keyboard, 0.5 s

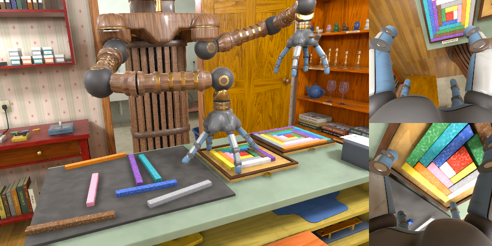R 121 387 884, 0 100 1, 36 0 -93, 195, tips 0 -108 179, 142 0 161, 0 108 179, -143 0 160. L 533 121 1233, 0 100 0, -59 0 -81, 195, tips 0 110 179, 110 0 179, 0 -110 179, -110 0 179. Camera 418, -1 27 96, 100 4 0

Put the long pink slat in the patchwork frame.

R> d1 r15 index 1 0 -1 ring -1 0 -1
